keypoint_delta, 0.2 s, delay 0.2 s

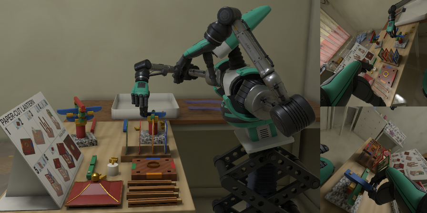R -73 367 1536, -2 100 -2, -3 -2 -100, 11, tips 15 33 124, 23 59 125, 6 59 125, -10 38 59, -21 40 54. L 115 163 1102, 0 100 1, 86 0 -52, 96, tips 15 12 123, 21 -106 124, 4 -106 125, -13 -107 122, -28 -104 102. Base. Camera 498, 0 22 98, 100 0 0

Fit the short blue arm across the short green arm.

R499504500501500490501500512t502519493i498490496m499490496r500500500l500500500 B500500500
